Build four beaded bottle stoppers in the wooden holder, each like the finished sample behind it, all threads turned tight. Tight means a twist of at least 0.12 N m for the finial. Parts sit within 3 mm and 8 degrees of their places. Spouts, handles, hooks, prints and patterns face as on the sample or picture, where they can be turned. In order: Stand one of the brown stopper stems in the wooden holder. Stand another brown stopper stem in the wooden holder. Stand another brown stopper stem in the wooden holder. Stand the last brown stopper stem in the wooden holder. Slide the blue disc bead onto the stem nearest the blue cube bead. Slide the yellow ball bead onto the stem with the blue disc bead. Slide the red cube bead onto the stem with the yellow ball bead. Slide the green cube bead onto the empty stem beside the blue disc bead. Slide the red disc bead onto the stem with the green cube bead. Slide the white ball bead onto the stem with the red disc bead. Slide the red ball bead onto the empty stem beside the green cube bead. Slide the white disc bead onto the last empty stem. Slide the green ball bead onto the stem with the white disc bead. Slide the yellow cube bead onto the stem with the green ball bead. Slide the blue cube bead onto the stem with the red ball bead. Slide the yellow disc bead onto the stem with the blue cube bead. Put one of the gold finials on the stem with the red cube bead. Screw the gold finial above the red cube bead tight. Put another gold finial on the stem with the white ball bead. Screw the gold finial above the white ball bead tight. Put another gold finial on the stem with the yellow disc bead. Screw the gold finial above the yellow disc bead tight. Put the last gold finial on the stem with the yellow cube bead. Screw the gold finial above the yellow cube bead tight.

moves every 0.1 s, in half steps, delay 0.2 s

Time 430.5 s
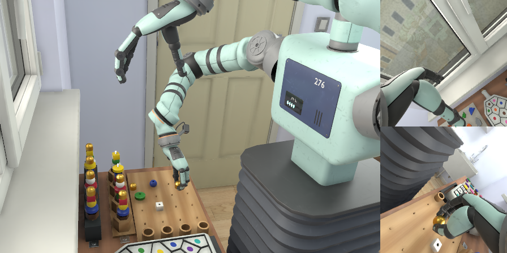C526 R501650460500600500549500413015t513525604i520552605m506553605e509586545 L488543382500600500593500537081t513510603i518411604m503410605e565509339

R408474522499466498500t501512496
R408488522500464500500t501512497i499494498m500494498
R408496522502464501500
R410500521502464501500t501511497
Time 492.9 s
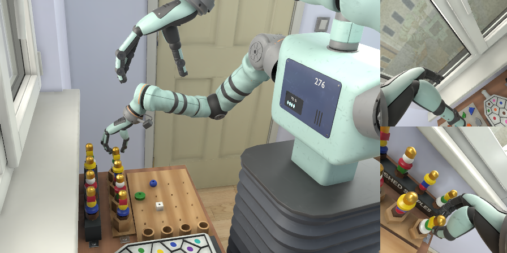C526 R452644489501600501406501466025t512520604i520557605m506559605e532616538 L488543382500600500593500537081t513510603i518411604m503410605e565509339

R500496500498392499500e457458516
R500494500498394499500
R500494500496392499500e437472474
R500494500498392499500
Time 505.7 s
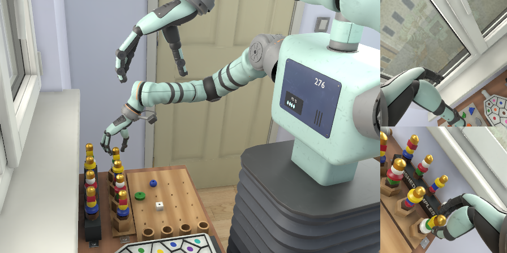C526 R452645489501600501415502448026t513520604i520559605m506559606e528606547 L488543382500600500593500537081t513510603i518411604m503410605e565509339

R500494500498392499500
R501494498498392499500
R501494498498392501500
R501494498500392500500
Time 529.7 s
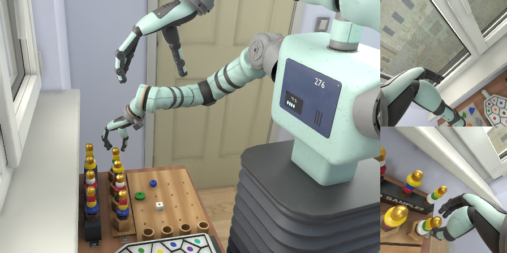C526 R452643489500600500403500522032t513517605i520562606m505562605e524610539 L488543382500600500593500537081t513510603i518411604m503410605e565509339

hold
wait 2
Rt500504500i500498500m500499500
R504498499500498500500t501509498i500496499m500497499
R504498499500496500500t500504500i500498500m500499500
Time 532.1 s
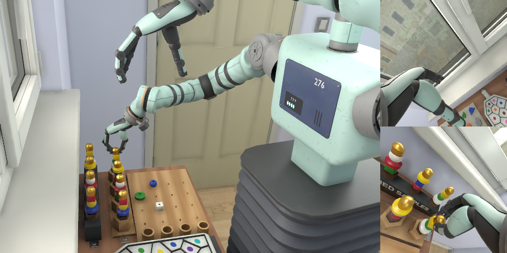C526 R452644489501600500400500504013t513527604i520553605m504553605e525607544 L488543382500600500593500537081t513510603i518411604m503410605e565509339

R501496498500564500500t503522490i498487495m501487494
R503498497502570501500t504519493i498488496m501488495
R503498497502564501500t506517494i498491497m501490496
R504496499502544499500t509515495i498493497m500491496
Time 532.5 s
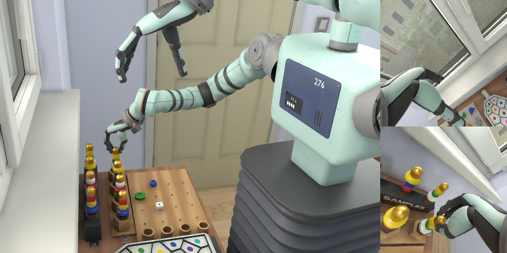C526 R452644489501600499406501535013t509528603i521552605m504554605e524613536 L488543382500600500593500537081t513510603i518411604m503410605e565509339

R504496499502520499500t511514496i498494498m500492497
Rt512513496i498495498
R502496501500502500500
Rt512514496i498494498
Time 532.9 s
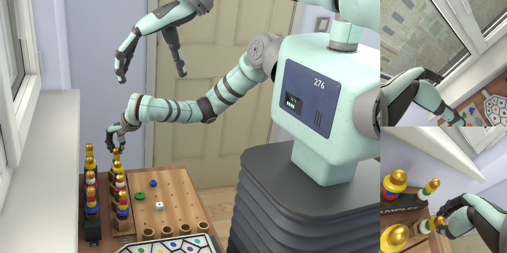C526 R452645489500600500422500563013t506527603i521551605m506554605e524620523 L488543382500600500593500537081t513510603i518411604m503410605e565509339

Rt506507498i499496499m499496498
Rt499500500i500499500m500501500
Rt499499500i500501500
Rt500499500i500501500m500502500
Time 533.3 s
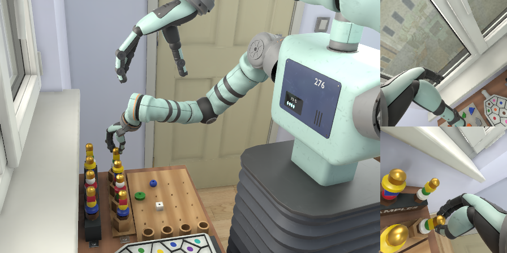C526 R452645489500600500423500563014t508526603i521552605m506554605e524620523 L488543382500600500593500537081t513510603i518411604m503410605e565509339

Rt501498500i500502500m500502500
Rt501497500i500503500m500503500
Rt503490500i500510500m500508500
Rt504487500i500513500m500512500
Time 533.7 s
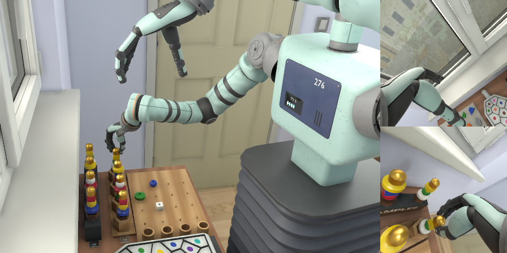C526 R452644489500600500423500564018t506524604i521554605m506556605e524620523 L488543382500600500593500537081t513510603i518411604m503410605e565509339

Rt504489501
Rt503494501i499506500
hold
hold
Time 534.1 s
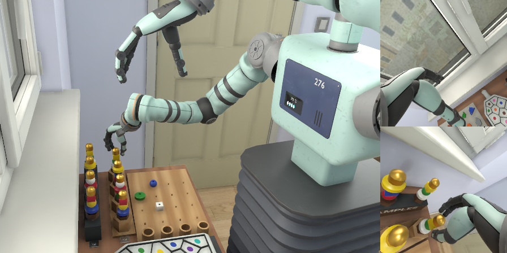C526 R452644489500600500423500564041t510513604i521566605m506566605e524620523 L488543382500600500593500537081t513510603i518411604m503410605e565509339

Rt501500500
R502496499
R503488503500492500500
R505474509500480500500e498480536
R507452523500460500500
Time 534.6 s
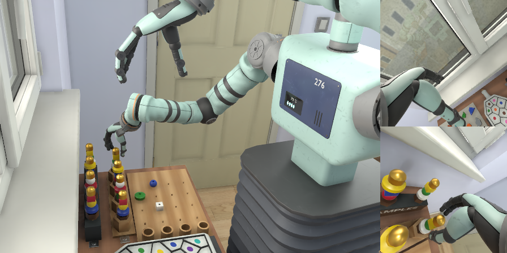C526 R452644489500600500422500563045t512511605i520568605m506568605e524620523 L488543382500600500593500537081t513510603i518411604m503410605e565509339

R508428537500436500500
R511414545498418501500
R514414548498410499500
R514428548499406498500e539430585
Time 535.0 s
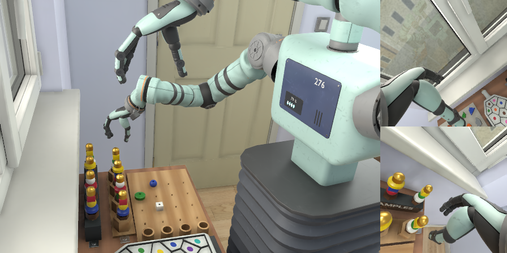C526 R453633495500600501405500530045t512511605i520568605m506568605e524612537 L488543382500600500593500537081t513510603i518411604m503410605e565509339

R514454548500404500500e544456558
R512476549498404501500e538472539
R509488547498410501500e521482521
R508494537501426502500e504490507
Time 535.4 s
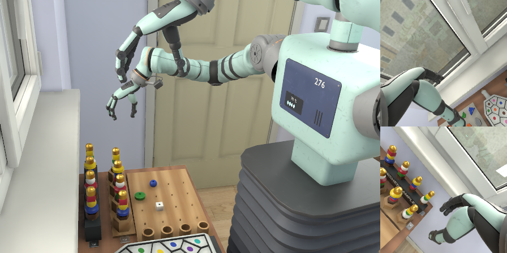C526 R456620506501600501409501459045t512511605i520568605m506568605e532597557 L488543382500600500593500537081t513510603i518411604m503410605e565509339

R507496525501450502500
R506496513500472500500
hold
R504496499
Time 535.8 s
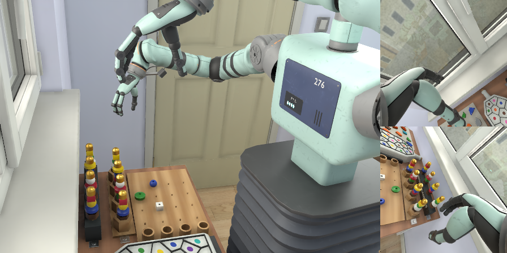C526 R457620513500600500439500421045t512511605i520568605m506568605e534594560 L488543382500600500593500537081t513510603i518411604m503410605e565509339

hold
hold
R503498487500504500500t500502500i500499500m500499500
R502498470500510500500t501507499i500496500m499497500
R503500443500518500500t500502500i500499500m500499500
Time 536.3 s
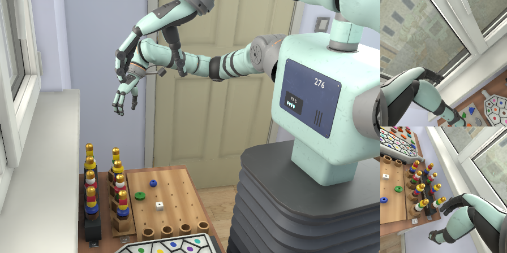C526 R457620513500600500440500420045t512511605i520568605m506568605e534593560 L488543382500600500593500537081t513510603i518411604m503410605e565509339

R500504421500524500500t500499500m500499500e475516478
R502520412500528500500i500501500e474530466
R502538412501528502500e475542457
R501554416501526502500e481552449
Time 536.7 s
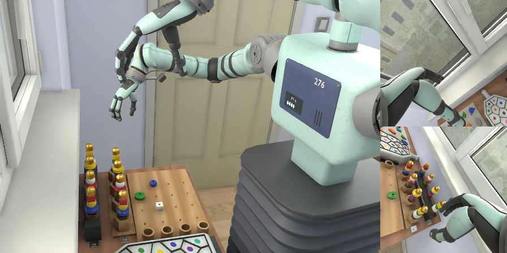C526 R457621502501600500430501428040t513514604i520566605m506567605e531595557 L488543382500600500593500537081t513510603i518411604m503410605e565509339

R501562423498526501500e486558442
R502558425498524501500e488556437
R502548427501522502500
R503528445501518502500
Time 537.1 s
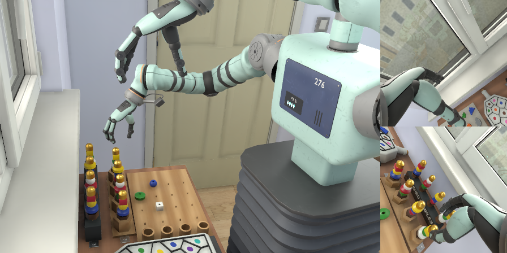C526 R456633484501600501417501445042t512512604i520567605m506567605e527606546 L488543382500600500593500537081t513510603i518411604m503410605e565509339

R503510466498512501500
R504500484
R503498497
hold
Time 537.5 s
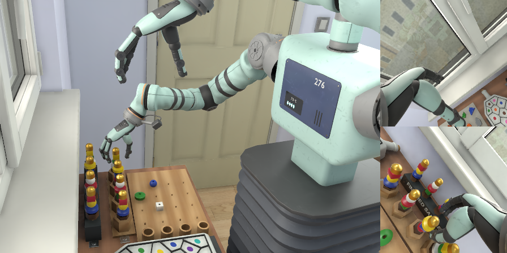C526 R456640471500600500410500457042t512512604i520567605m506567605e525613536 L488543382500600500593500537081t513510603i518411604m503410605e565509339

hold
hold
hold
R502508499
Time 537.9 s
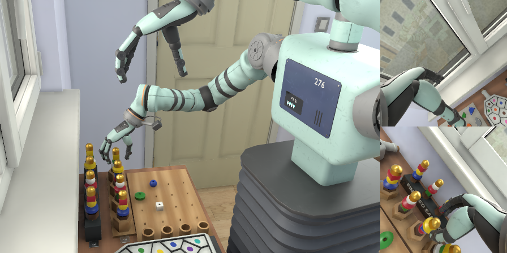C526 R457640471500600500410500457042t512512604i520567605m506567605e525614535 L488543382500600500593500537081t513510603i518411604m503410605e565509339

R502520499
R502528499
R502532499
R502530499
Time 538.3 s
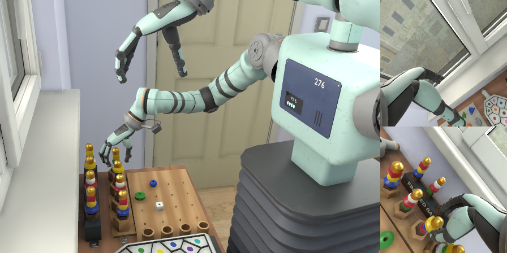C526 R456644471500600500410500457042t512512604i520567605m506567605e526614535 L488543382500600500593500537081t513510603i518411604m503410605e565509339

R502528499
R502524499
R502518499
R502512501
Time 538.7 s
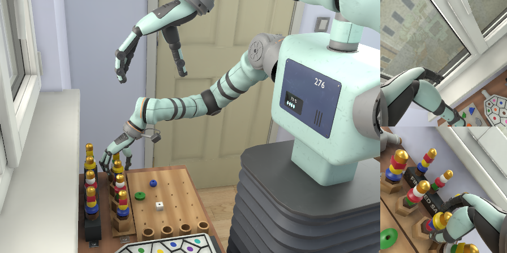C526 R456651471501600500410500457042t512512604i520567605m506567605e528617534 L488543382500600500593500537081t513510603i518411604m503410605e565509339

R504506499
hold
R502498499
hold
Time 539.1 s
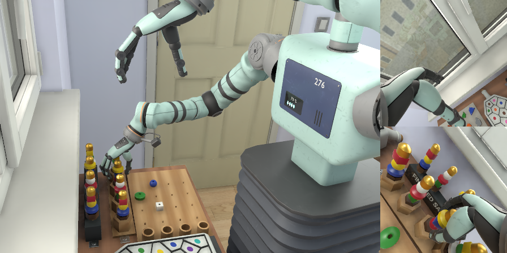C526 R456654471500600500410500457042t512512604i520567605m506567605e529618534 L488543382500600500593500537081t513510603i518411604m503410605e565509339

hold
Rt500503500i500497500m500498500
Rt500509500i500492500m500492500
Rt500512500i500488500m500488500
Rt500511500i500488500m500488500
Rt500503500i500499500m500499500
Rt501508498i500497499m500497499
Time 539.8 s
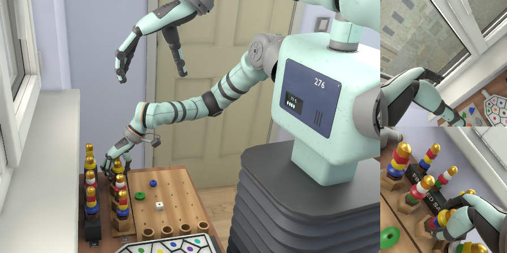C526 R456654471500600500410500457029t513519605i520560605m506560605e529618534 L488543382500600500593500537081t513510603i518411604m503410605e565509339

Rt501513496i499494498m499495498
Rt501515495i499492498m499492497
R502496499502502499500t501513496i499492498
R502496501502508499500i499492498
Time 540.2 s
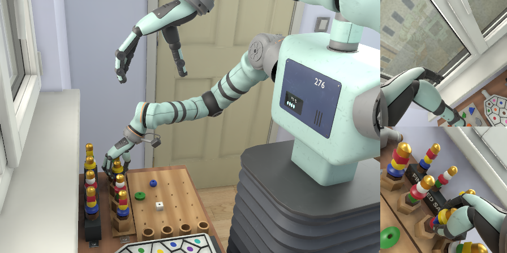C526 R456654471500600500410500457017t513526604i520555605m505555605e529618534 L488543382500600500593500537081t513510603i518411604m503410605e565509339

R502496501500514500500
R502496499500520500500
R502496499501522502500
R502496499501520502500
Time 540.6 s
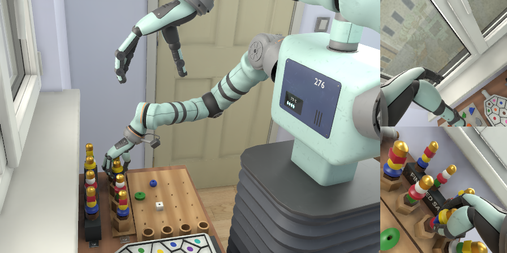C526 R456654471501600500407501462016t513526604i520555605m505555605e529618532 L488543382500600500593500537081t513510603i518411604m503410605e565509339

R502496501500518500500
R502496501500512500500
hold
Rt505513496m500491497
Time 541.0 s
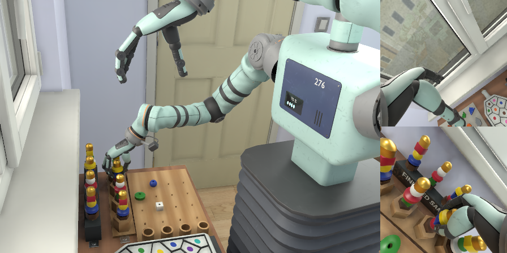C526 R456654471500600500403500477016t511526604i520554605m505556605e531621529 L488543382500600500593500537081t513510603i518411604m503410605e565509339

hold
Rt506516495i499492498m499490497
R502496499500510500500t506520493i498490497m499488495
R502496499500520500500
R502496501502524499500t506521492i498489496m499487494
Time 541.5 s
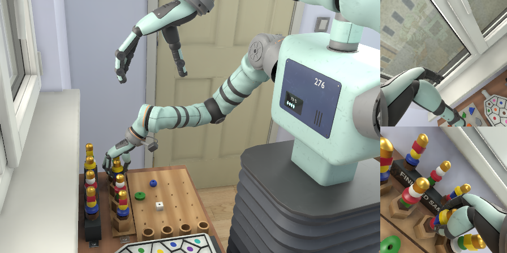C526 R456654471500600500402500481016t511526604i520553605m505556605e531622527 L488543382500600500593500537081t513510603i518411604m503410605e565509339

R502496501502526499500
R502496501500524500500
R502496501500520500500t509522492i498491497m499486494
R502496501500512500500
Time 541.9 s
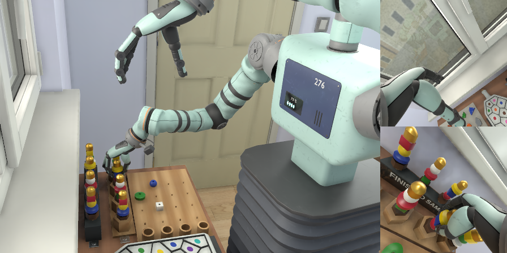C526 R456654471500600500400500497015t508526603i520552605m506556605e532625523 L488543381500600500593500537081t513510603i518411604m503410605e565509339

Rt511522492
R503496503
R503496503502502499500t512521492
hold
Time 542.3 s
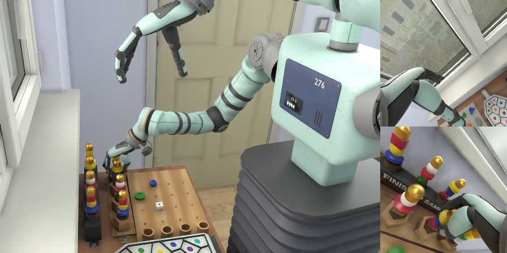C526 R456654471500600500400500503015t508526603i519552605m507556605e533626520 L488543382500600500593500537081t513510603i518411604m503410605e565509339

hold
Rt510516495i499494498m498489496
Rt503505499i500498500m499496499
Rt500499500i500501500m500501500
Rt500499500i500501500
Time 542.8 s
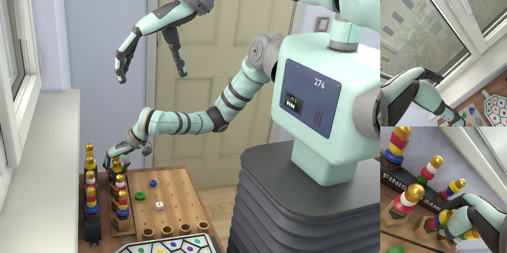C526 R456654471500600500400500503016t509526604i519552605m507556605e533626520 L488543382500600500593500537081t513510603i518411604m503410605e565509339

Rt500498500i500502500m500501500
Rt500498500i500502500m500502500
Rt501494500i500506500m500505499
Rt503488500i500511500m499510499
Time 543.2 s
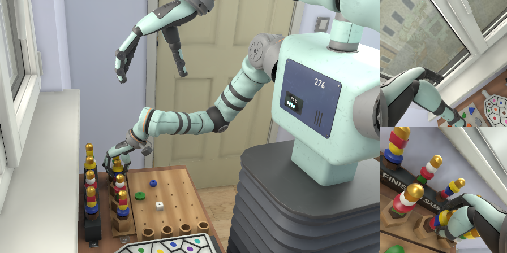C526 R456654471500600500400500504020t508524604i520554605m507559606e533626520 L488543382500600500593500537081t513510603i518411604m503410605e565509339

Rt504490500m499507499
Rm499503500
Ri500503500
hold
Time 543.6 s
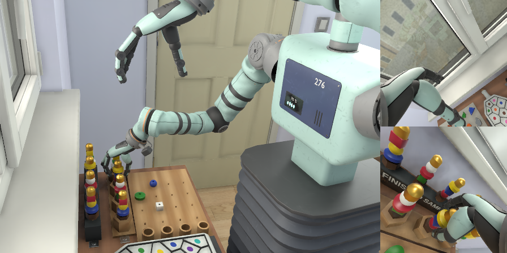C526 R456654471501600500400501504040t511514604i520564605m506567605e533626520 L488543382500600500593500537081t513510603i518411604m503410605e565509339

R502496499m499500500
R502492499
R502486499
R502478499
R502472499
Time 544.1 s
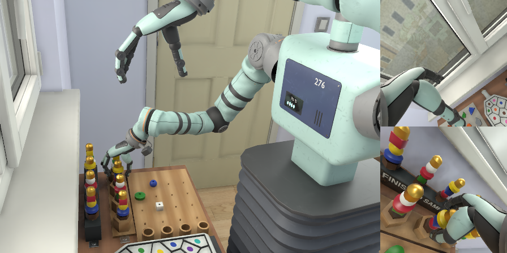C526 R456654471501600500400501504042t512512604i520566605m505567605e533626520 L488543382500600500593500537081t513510603i518411604m503410605e565509339

R502466499
R502466499
R502472499
R502480499
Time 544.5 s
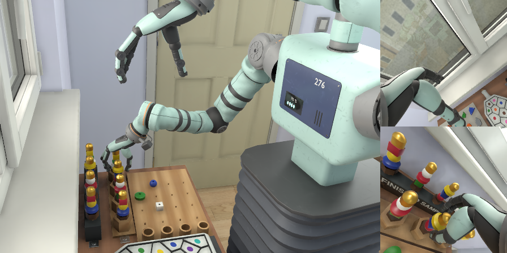C526 R456648471501600500400501504042t512512604i520566605m505567605e532626519 L488543382500600500593500537081t513510603i518411604m503410605e565509339

R502488499
hold
hold
R502484508500496500500t501498500i500502500m500501500
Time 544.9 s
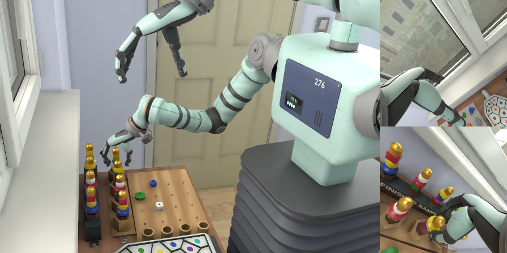C526 R456644471501600500400501504042t512512604i520566605m505567605e531626517 L488543382500600500593500537081t513510603i518411604m503410605e565509339

R503466518500488500500
R503446532500478500500
R503428547500470500500e484470554
R503420555500466500500e481460564
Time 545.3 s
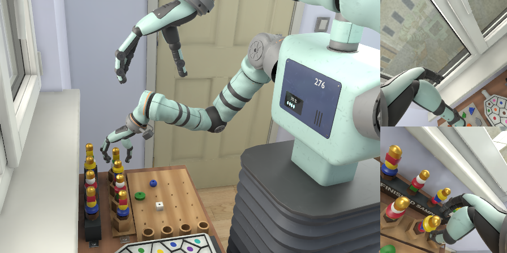C526 R456641473501600500400501500044t513511604i520568605m505567605e531625519 L488543382500600500593500537081t513510603i518411604m503410605e565509339

R504422557500464500500e484458563
R502438560500460500500e494462560
R503458562500460500500e505468555
R503476562500460500500e515476546
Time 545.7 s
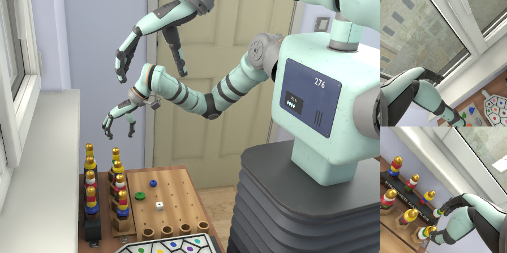C526 R457623486500600501404500471045t513511604i520568605m505568605e528615535 L488543382500600500593500537081t513510603i518411604m503410605e565509339

R503490562500460500500e518482534
R503496562500458500500e516484529
R505498561500460500500e511484526
R504498557500462500500e504484522
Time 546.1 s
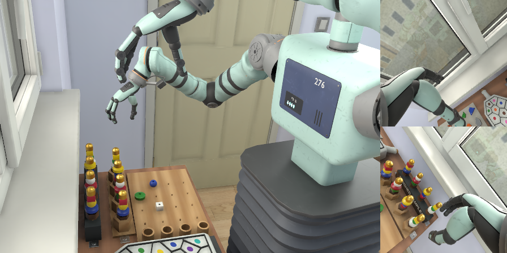C526 R457620500500600500418500443045t513511604i520568605m505568605e531611544 L488543382500600500593500537081t513510603i518411604m503410605e565509339

R503498549502466499500e499484517
R503496534502476499500
R504496520500488500500
R502496508500494500500
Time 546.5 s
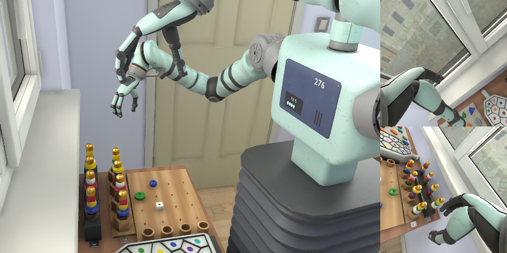C526 R457620511500600500435500424045t513511604i520568605m505568605e532608548 L488543382500600500593500537081t513510603i518411604m503410605e565509339

hold
hold
hold
hold
